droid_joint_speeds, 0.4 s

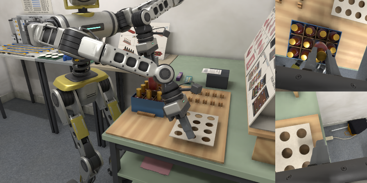R joints 91 3 -119 48 -94 46 -150, 675 -45 72, 52 5 -85, 37 -91 17, 0. L joints 118 28 -110 118 -84 78 -72, 393 91 189, 22 9 -97, 38 -93 0, 21. Torso joints 392. Base. Camera 960 -537 478, -66 62 -42, 69 72 -3

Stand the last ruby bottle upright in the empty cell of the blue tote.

[-0.03, -0.01, -0.01, -0.02, -0.01, -0.02, 0.00, 1.00, 0.00, 0.00, 0.00, 0.00, 0.00, 0.00, 0.00, 1.00, 0.000, 0.000, 0.000, 0.000]
